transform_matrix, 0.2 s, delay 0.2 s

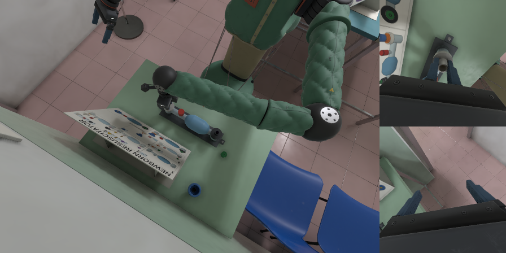R 660 -525 979, 55 -27 -79, -43 -90 0, 110. L 736 -93 888, 0 0 -100, -96 -28 0, 20. Base. Camera 981 138 1630, -28 -12 -95, -57 82 6
right matrix: 0.710 -0.433 0.555 0.660 -0.340 -0.901 -0.269 -0.525 0.617 0.002 -0.787 0.979; gripper: 0.110
left matrix: 0.283 -0.959 0.004 0.736 -0.959 -0.283 0.002 -0.093 -0.001 -0.004 -1.000 0.888; gripper: 0.020
base: 0.000 0.000 0.000

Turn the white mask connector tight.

right matrix: 0.710 -0.433 0.555 0.660 -0.340 -0.901 -0.269 -0.524 0.617 0.002 -0.787 0.979
left matrix: -0.552 -0.834 0.004 0.737 -0.834 0.552 0.001 -0.093 -0.003 -0.003 -1.000 0.887; gripper: 0.000
